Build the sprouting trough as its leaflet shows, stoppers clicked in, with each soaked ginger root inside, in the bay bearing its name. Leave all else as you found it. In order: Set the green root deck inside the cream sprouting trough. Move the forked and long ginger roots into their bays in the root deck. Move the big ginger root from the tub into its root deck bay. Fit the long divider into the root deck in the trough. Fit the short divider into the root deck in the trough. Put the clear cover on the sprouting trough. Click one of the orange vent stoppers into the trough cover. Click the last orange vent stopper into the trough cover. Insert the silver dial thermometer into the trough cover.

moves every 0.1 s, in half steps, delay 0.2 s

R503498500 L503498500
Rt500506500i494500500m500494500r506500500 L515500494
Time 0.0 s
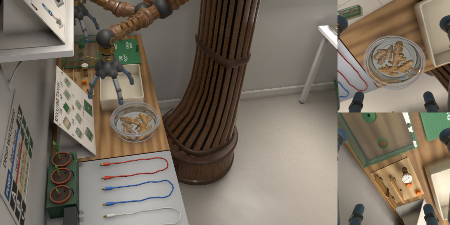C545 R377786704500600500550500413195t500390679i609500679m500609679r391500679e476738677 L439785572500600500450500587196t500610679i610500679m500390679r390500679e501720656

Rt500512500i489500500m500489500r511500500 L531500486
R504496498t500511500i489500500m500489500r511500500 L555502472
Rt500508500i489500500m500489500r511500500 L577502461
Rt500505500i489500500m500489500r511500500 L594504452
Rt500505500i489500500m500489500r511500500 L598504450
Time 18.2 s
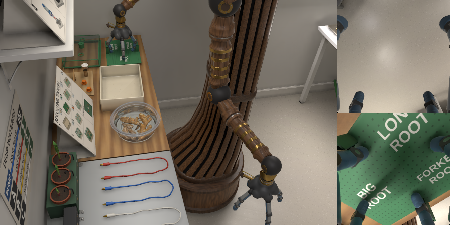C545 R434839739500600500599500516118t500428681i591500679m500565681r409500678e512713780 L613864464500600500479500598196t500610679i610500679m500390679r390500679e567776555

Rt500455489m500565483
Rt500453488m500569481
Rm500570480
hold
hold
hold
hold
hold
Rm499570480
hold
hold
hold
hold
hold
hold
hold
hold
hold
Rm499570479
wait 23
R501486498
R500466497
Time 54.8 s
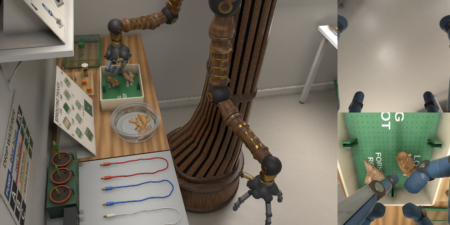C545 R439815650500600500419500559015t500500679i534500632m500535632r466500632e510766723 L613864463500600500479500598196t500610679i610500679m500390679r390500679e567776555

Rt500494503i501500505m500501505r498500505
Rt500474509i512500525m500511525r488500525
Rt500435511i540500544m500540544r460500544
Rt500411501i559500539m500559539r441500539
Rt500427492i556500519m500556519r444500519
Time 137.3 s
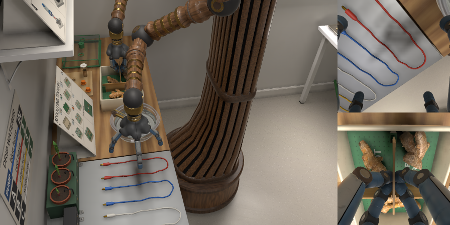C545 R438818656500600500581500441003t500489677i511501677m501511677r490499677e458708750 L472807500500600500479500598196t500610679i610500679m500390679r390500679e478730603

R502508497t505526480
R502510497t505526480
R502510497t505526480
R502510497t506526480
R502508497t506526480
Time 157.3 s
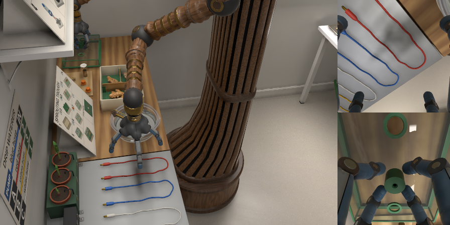C545 R367828735500600500579500438047t500467678i533500679m500533679r467500679e457706751 L472807500500600500479500598196t500610679i610500679m500390679r390500679e478730603

Rt500504500i496500500m500495500r505500500
Rt500504500i496500500m500495500r505500500
Rt500504500i496500500m500495500r505500500
Rt500504500i500499500m500495500r505500500
Rt500499500i501500500m500500499r503500500
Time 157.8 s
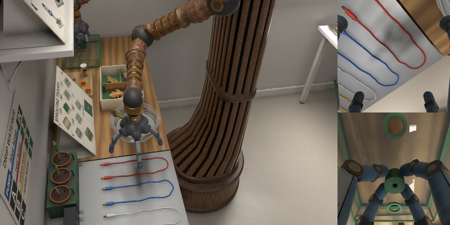C545 R367828735500600500579500438033t500474679i528500679m500527679r475500679e457706751 L472807500500600500479500598196t500610679i610500679m500390679r390500679e478730603

Rt500510495i483500492m500483491r517500491
Rt500520488i469500482m500470481r529500481
Rt500521488i468500481m500468481r531500480
hold
hold
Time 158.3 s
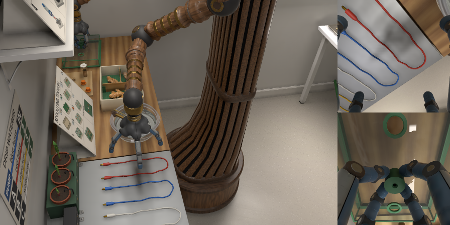C545 R367829735500600500579500438029t500476678i526500678m500525678r478500678e457706751 L472807500500600500479500598196t500610679i610500679m500390679r390500679e478730603

Rm500470482
hold
R503494500
hold
hold
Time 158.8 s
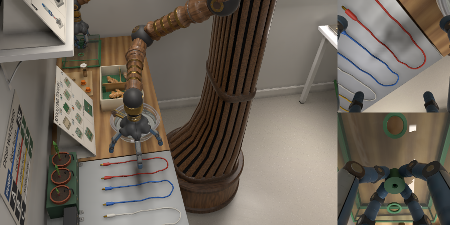C545 R367829735500600500579500438028t500477678i526500678m500524678r478500678e457706751 L472807500500600500479500598196t500610679i610500679m500390679r390500679e478730603

hold
R503474500e490486500
R504454498
R508432493t500523486i465501478m500466478r533500477
R516418482t500526484i462501474m500462474r537500473
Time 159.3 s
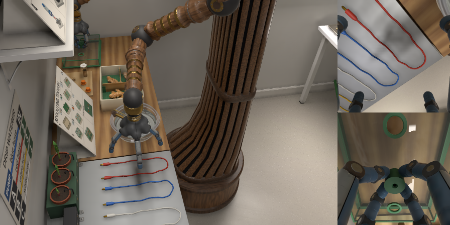C545 R367827735500600500579500438028t500476678i526500678m500524678r478500678e457704752 L472807500500600500479500598196t500610679i610500679m500390679r390500679e478730603

R529412467t500528481i458500470m500459470r541500469e510448533
R545418449m500459471e512448533
R557428435t500528482e513454528
R564438428e513464523
R568448424500498497500e509472515
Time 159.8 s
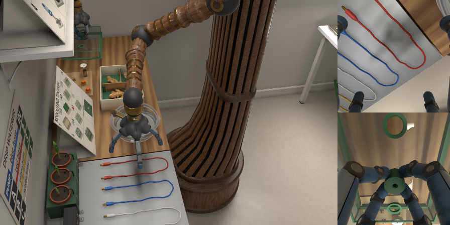C545 R375806727499600501579501438028t500477677i525500678m500524678r478500678e463688764 L472807500500600500479500598196t500610679i610500679m500390679r390500679e478730603

R571456421e501472508
R572462419e499478504
R572466419e499488502
R573470418498498499500e494494495
R576476417e491496493
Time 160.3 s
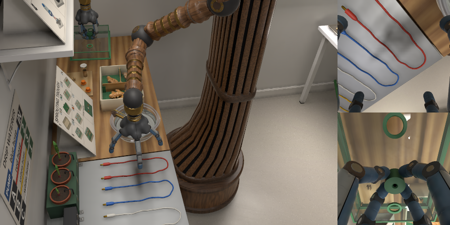C545 R393794706499600501579501439028t500477677i525500678m500524678r478500678e466680768 L472807500500600500479500598196t500610679i610500679m500390679r390500679e478730603

R574480416e486500489
R574484416e479506481
R574488416e477514477
R575494419e476520473
R576500417498498499500e472524468
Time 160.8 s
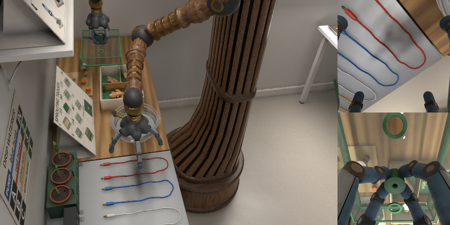C545 R411790686499600501580501440028t500477677i525500678m500524678r478500678e464680767 L472807500500600500479500598196t500610679i610500679m500390679r390500679e478730603

R576506417e469528462
R571514421
R566524427
R553534443
R537538460
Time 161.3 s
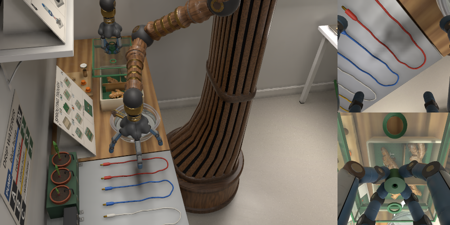C545 R430792663499600500580501440028t500477677i526500678m500524678r478500678e456687758 L472807500500600500479500598196t500610679i610500679m500390679r390500679e478730603

R521530481
R512520492
R505508497
hold
hold
